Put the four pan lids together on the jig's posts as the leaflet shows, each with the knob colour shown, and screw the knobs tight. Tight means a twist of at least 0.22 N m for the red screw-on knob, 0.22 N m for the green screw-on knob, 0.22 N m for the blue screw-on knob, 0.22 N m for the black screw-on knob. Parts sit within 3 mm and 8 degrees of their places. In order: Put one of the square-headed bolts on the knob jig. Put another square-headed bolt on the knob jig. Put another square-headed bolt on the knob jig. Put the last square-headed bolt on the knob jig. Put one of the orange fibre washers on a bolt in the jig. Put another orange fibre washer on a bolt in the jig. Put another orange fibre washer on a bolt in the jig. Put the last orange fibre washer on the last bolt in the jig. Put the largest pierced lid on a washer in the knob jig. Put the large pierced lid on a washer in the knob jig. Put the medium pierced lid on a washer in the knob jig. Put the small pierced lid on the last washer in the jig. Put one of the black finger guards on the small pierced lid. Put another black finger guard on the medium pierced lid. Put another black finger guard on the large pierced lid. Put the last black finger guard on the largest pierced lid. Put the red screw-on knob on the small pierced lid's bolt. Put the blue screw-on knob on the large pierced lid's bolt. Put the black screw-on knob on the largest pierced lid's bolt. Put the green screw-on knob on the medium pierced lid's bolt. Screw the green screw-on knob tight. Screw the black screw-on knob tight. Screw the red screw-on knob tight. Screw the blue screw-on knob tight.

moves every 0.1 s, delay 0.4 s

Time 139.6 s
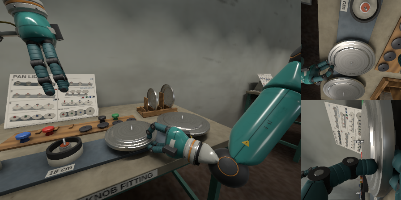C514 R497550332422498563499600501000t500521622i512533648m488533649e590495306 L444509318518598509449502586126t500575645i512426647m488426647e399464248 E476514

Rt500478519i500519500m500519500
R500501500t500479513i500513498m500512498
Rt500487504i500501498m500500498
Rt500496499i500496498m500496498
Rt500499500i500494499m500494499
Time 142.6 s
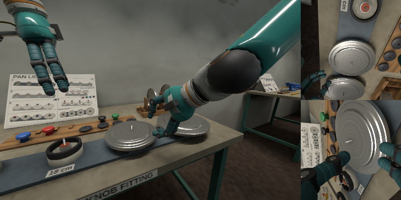C514 R503537329447563557542578454038t500490646i512546647m488546647e590452305 L444509318518598508449502586126t500575645i512426647m488426647e399464248 E476514

R501489506491516495500
R500489507490516496500
R500488508490516497500
R501489507490516497500
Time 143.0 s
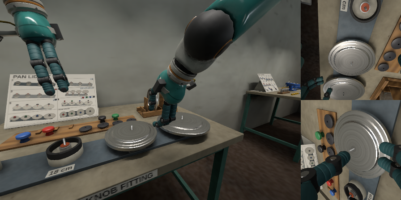C514 R503530332467575557537566435038t500490646i512546647m488546647e580439304 L444509318518598509449502586126t500575645i512426647m488426647e399464247 E476514

R501491507490515498500
R500491508491516499500
R501492508491516499500
R501492508491516499500
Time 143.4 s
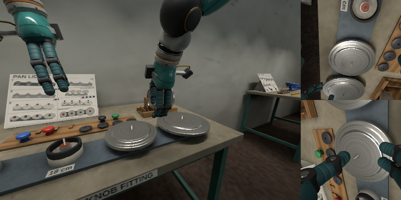C514 R504525335485584552523554419038t500490646i512546647m488546647e573432302 L444509318518598509449502586126t500575645i512426647m488426647e399464248 E476514

R501493509491516500500e491500501
R501494509491516501500e491502502
R502494510492516501500e493504503
R502495510492517501500e494503502
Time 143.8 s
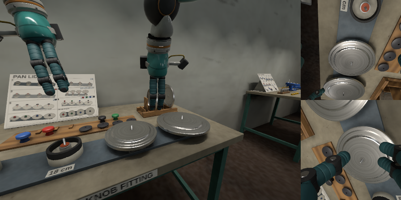C514 R505521339498591541503541409038t500490646i512546647m488546647e569430302 L444509318518598509449502586126t500575645i512426647m488426647e399464247 E476514

R501495510493517502500e495505503
R501495510493516503500e497507504
R503497510493516503500e497507504
R502496510493517503500e497506503
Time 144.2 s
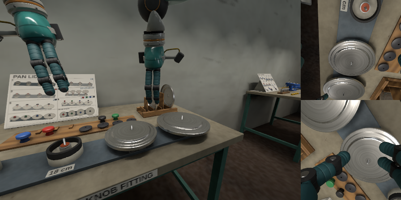C514 R506518343506596528480529407038t500490646i512546647m488546647e566431303 L444509318518598509449502586126t500575645i512426647m488426647e399464248 E476514

R502496510494517504500e498506503
R503498510494517504500e499507504
R503498511495517504500e500506503
R503499511495517504500e500507503
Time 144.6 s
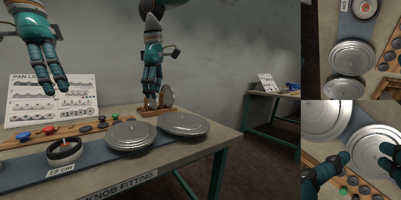C514 R507516347508598516455518412038t500490646i512546647m488546647e564434304 L444509318518598508449502586126t500575645i512426647m488426647e399464248 E476514

R502496511496517505500e501505502
R503499510496517505500e501506503
R503501510496517505500
R502499510497516505500
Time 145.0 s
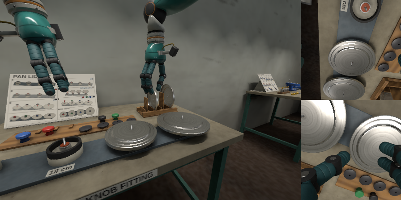C514 R508515351505600505433507426038t500490646i512546647m488546647e563437306 L444509318518598508449502586126t500575645i512426647m488426647e399464248 E476514

R502499509498514504500
R502500507498511502500
R501500504499506501500
hold
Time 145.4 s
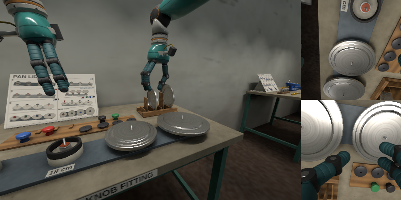C514 R509515356497600498416497446038t500490646i512546647m488546647e564440307 L444509318518598508449502586126t500575645i512426647m488426647e399464248 E476514

hold
hold
B501499500
B505496500
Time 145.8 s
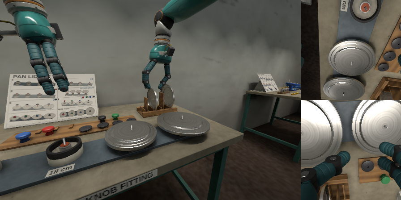C514 R510514358493600496408492461038t500490646i512546647m488546647e564441308 L444509318518598509449502586126t500575645i512426647m488426647e399464248 E476514

B510491500
B516486500
B521481500
B525477500
B529473500
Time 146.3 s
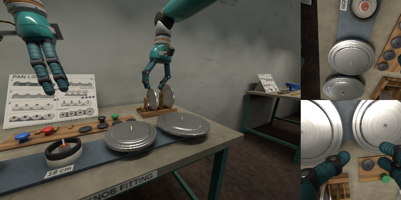C514 R510514358493600497408492461038t500490646i512546647m488546647e564441308 L444509318518598509449502586126t500575645i512426647m488426647e399464247 E476514

B532470499
B535467499
B538466500
B540465500
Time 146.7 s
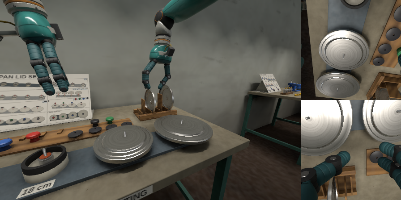C514 R510514358493600497408492461038t500490646i512546647m488546647e564441306 L444509318518598509449502586126t500575645i512426647m488426647e398464246 E476514

B540464500
B540463500
B539464499
B538465499
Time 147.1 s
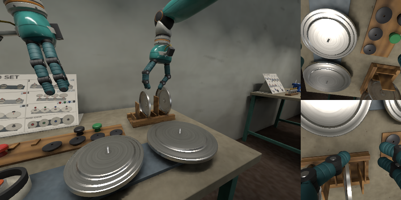C514 R510514358493600497408492461038t500490646i512546647m488546647e563441305 L444509318518598509449502586126t500575645i512426647m488426647e398464245 E476514

B536467500
B533470500
B530473500
B527476500
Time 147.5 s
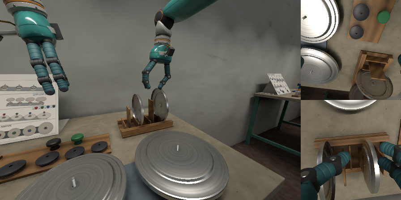C514 R510514358493600497408492461038t500490646i512546647m488546647e563441305 L444509318518598509449502586126t500575645i512426647m488426647e398464245 E476514

B522480500
B517484499
B512489500
B507493500
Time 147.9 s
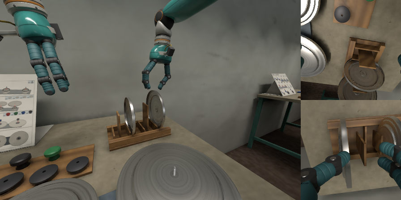C514 R510514358493600497408492461038t500490646i512546647m488546647e564441306 L444509318518598508449502586126t500575645i512426647m488426647e398464246 E476514

hold
hold
hold
hold
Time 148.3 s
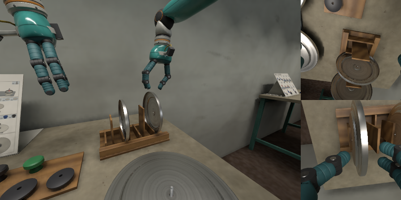C514 R510515358493600496408492461038t500490646i512546647m488546647e564441307 L444509318518598508449502586126t500575645i512426647m488426647e399464247 E476514

hold
R499507505
R499514507
R499519505
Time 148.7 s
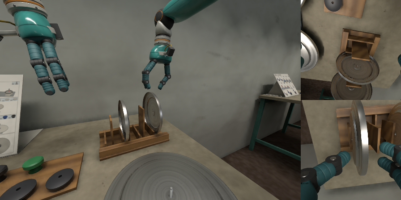C514 R510514358493600497408492461038t500490646i512546647m488546647e564441308 L444509318518598509449502586126t500575645i512426647m488426647e399464248 E476514

R500520503
R501520501
R501518501
R503514501
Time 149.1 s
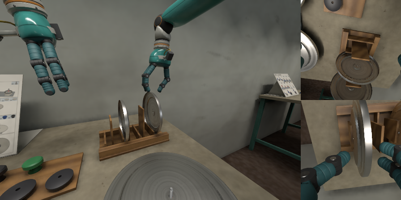C514 R510518360493600497408492461038t500490646i512546647m488546647e563444309 L444509318518598509449502586126t500575645i512426647m488426647e399464248 E476514

R504510502
R503505502
Re499498499
hold
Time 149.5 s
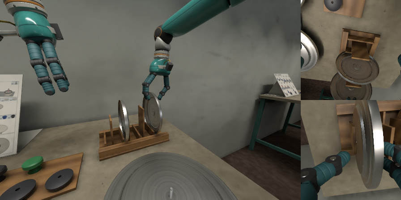C514 R510527361493600497408492461038t500490646i512546647m488546647e563448310 L444509318518598509449502586126t500575645i512426647m488426647e399464248 E476514

R500499499
hold
Rt500511494i500490500m500490500
Rt500525484i500485501m500484500
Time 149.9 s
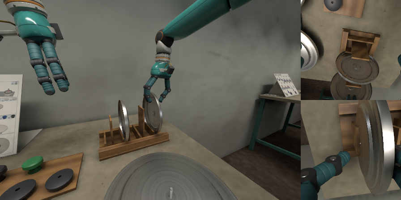C514 R511529361493600497408492461038t500490646i512546647m488546647e563449310 L444509318518598509449502586126t500575645i512426647m488426647e399464248 E476514

Rt500525483i500485501m500484500
Rt500523480i500486500m500486499
Rt500514484i500486499m500485499
Rt500508488i500485498m500485498
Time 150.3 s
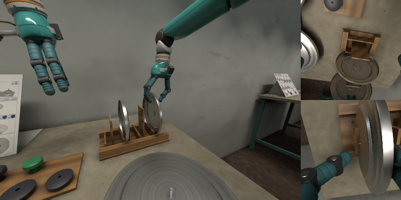C514 R511529361493600497408492461029t500496643i512542647m488542647e563449310 L444509318518598509449502586126t500575645i512426647m488426647e399464248 E476514

Rt500511481i500484497m500485498
Rt500513485i500484497
Rt500515487
hold
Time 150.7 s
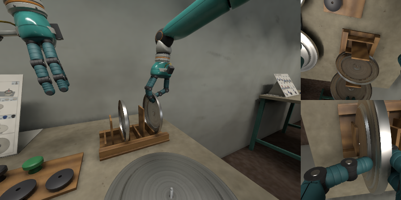C514 R511529361493600497408493461000t500516628i512531647m488531647e563449310 L444509318518598509449502586126t500575645i512426647m488426647e399464248 E476514

R501499501
hold
hold
R501493500
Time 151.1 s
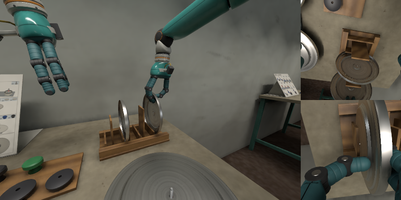C514 R511529361494600497408493461000t500515628i512530647m488530647e563449310 L444509318518598509449502586126t500575645i512426647m488426647e399464248 E476514

R501484500
R501470500
R501459498e507483493
R505458490e513477490
R510464480
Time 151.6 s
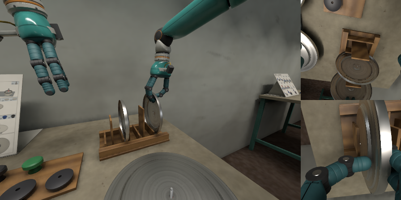C514 R511528361495600497408494461000t500516629i512531648m488531648e562448310 L444509318518598508449502586126t500575645i512426647m488426647e399464247 E476514

R514477469
R518490460
R520497457500500500500e537486484
R518498460e532487483
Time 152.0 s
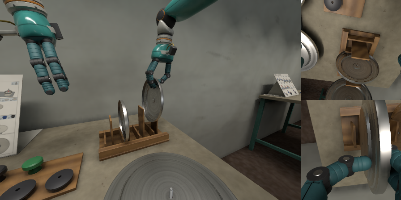C514 R513512358493600497408493461000t500516630i512531648m488531648e565441307 L444509318518598509449502586126t500575645i512426647m488426647e399464248 E476514

R513499470e524493488
R508500482e514497494
R505502492e507501497
R501498498e501498498
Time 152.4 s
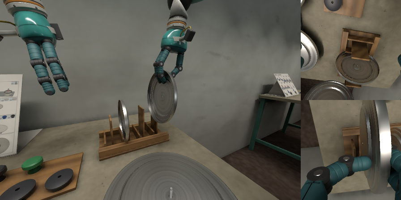C514 R520507341493600498408492461000t500516630i512531648m488532648e581433301 L444509318518598508449502586126t500575645i512426647m488426647e399464248 E476514

Re499499500
hold
hold
hold
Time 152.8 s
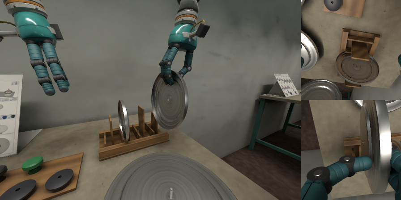C514 R523507334493600497408492461000t500517630i512531648m488532648e588431297 L444509318518598509449502586126t500575645i512426647m488426647e399464247 E476514

B499502500
B497504500
B496507500
B494510500
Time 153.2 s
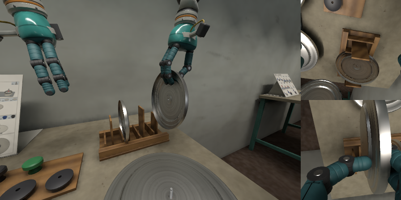C514 R523507334493600497408492461000t500516630i512531648m488532648e588431297 L444509318518598509449502586126t500575645i512426647m488426647e399464247 E476514

B492513500
B491516500
B490519500
B488521500
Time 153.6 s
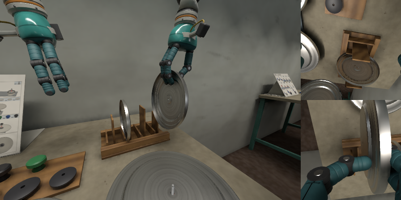C514 R523507334493600497408492461000t500516630i512531648m488532648e588431297 L444509318518598509449502586126t500575645i512426647m488426647e399464248 E476514

B487524500
B485526500
B484528500
B483530500
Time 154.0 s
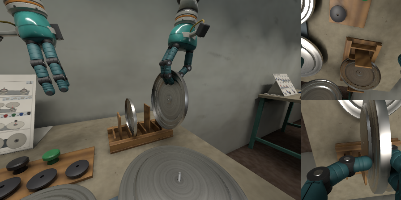C514 R523507334493600497408492461000t500517630i512531648m488532648e589431298 L444509318518598508449502586126t500575645i512426647m488426647e400464248 E476514

B482532500
B481533500
B480534500
B480536500
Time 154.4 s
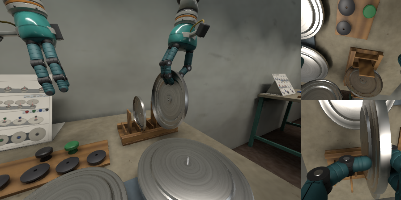C514 R523507334493600497408492461000t500516630i512531648m488532648e589431298 L444509318518598508449502586126t500575645i512426647m488426647e400464249 E476514

B479537500
B478538500
B478539501
B478539500
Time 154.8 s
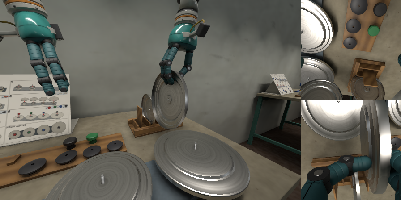C514 R523507334493600497408492461000t500516630i512531648m488532648e589431298 L444509318518598509449502586126t500575645i512426647m488426647e400464249 E476514

B478539500
B478539500
B478539500
B478538500
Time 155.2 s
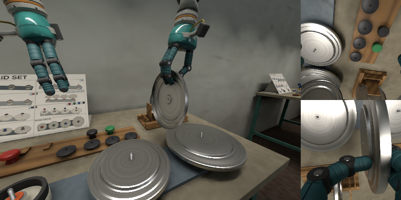C514 R523507334493600497408492461000t500517630i512531648m488532648e589431299 L444509318518598509449502586126t500575645i512426647m488426647e401464250 E476514

B478537500
B479537500
B480535500
B481533500
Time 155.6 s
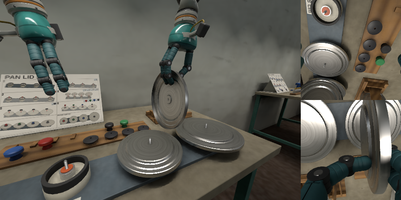C514 R523507334493600497408492461000t500516630i512531648m488532648e589431299 L444509318518598509449502586126t500575645i512426647m488426647e401464249 E476514

B482532500
B483531500
B484529500
B485527500
